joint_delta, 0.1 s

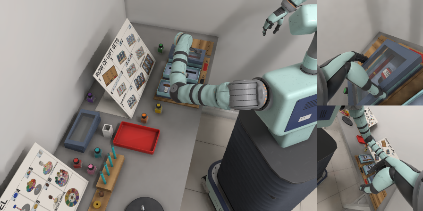R joints 154 70 -129 124 -33 42 124, 358 -78 328, 0 0 -100, 9 100 0, 23, tips 12 15 105, 13 64 106, 5 36 62. L joints 48 38 -26 82 75 -75 14, 616 188 70, 6 -2 -100, -81 58 -6, 81, tips 13 12 102, 18 -92 103, 3 -90 105. Torso joints 239. Base. Camera -441 742 1142, 57 -21 -79, -35 -94 0

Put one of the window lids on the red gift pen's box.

Rt501499500i500500500m500500499 L500498500494498504495495t500487503i499509503m500505501 B500500500
